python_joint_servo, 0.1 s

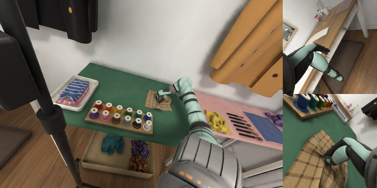R joints -1 56 54 73 122 -113 -32, 332 -658 13, 0 0 -100, 87 50 0, 0, tips 13 27 104, 17 37 104, 3 36 104. L joints 90 63 -55 95 88 -97 90, 666 220 168, 0 0 -100, -99 -16 0, 81, tips 13 10 103, 18 -89 104, 3 -89 105. Torso joints 110. Base. Head -55 30. Camera 212 -75 497, 31 -71 -63, -78 -57 26
right.servo_j([-0.019, 0.971, 0.939, 1.269, 2.126, -1.979, -0.557])
right.gripper.move(0.000)
right.move_thumb(0.013, 0.027, 0.104)
right.move_index(0.017, 0.037, 0.104)
right.move_middle(0.003, 0.036, 0.104)
left.servo_j([1.577, 1.100, -0.966, 1.651, 1.530, -1.700, 1.571])
left.gripper.move(0.081)
left.move_thumb(0.013, 0.010, 0.103)
left.move_index(0.018, -0.089, 0.104)
left.move_middle(0.003, -0.089, 0.105)
torso.move(0.110)
base.move(0.000, 0.000, 0.000)
head.move(-0.961, 0.523)

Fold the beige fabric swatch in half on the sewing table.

right.servo_j([-0.026, 0.983, 0.921, 1.289, 2.111, -1.977, -0.531])
right.gripper.move(0.006)
right.move_thumb(0.013, 0.026, 0.104)
right.move_index(0.017, 0.053, 0.105)
right.move_middle(0.003, 0.052, 0.105)
left.servo_j([1.577, 1.102, -0.965, 1.653, 1.530, -1.701, 1.572])
